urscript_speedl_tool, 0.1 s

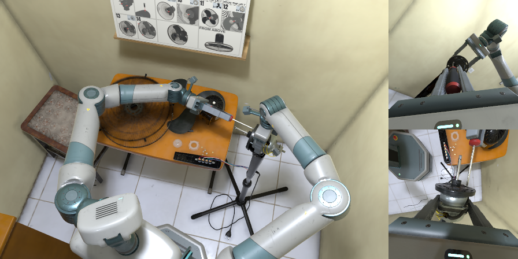R 231 1275 563, 2 100 -1, 51 0 86, 81. L 101 1276 672, 87 -2 -49, -29 -82 -49, 30. Base. Camera 2259, -3 90 44, 100 3 0

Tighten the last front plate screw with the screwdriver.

speedl(in_tool([0.000, 0.000, 0.000, 0.00, 0.00, 0.00]), a=5) # right
rq_move(113) # right
speedl(in_tool([-0.002, 0.001, 0.004, 0.00, 0.00, 0.00]), a=5) # left
rq_move(215) # left
set_base([0.000, 0.000, 0.00])
